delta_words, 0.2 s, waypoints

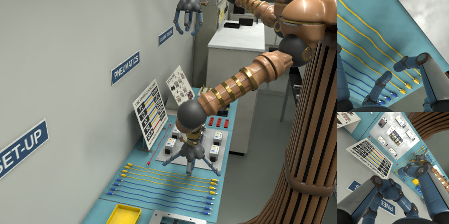R 110 352 1686, -3 100 -3, -23 -4 -97, 0, tips 0 15 156, 30 0 179, 0 -12 126, -30 0 179. L 143 1016 1349, 0 100 0, 27 0 96, 12, tips 0 16 163, 146 0 157, 0 -16 162, -146 0 157. Base. Camera 1071, 1 44 90, 100 -2 0

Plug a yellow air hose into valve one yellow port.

R left 4 down 3 near 7 tipnear 1 ccw 1 tipleft 2t500519476i500500500m500493498r500500500 L right 0 open 1t500501501i500500501m500500500r500500500 B500500500
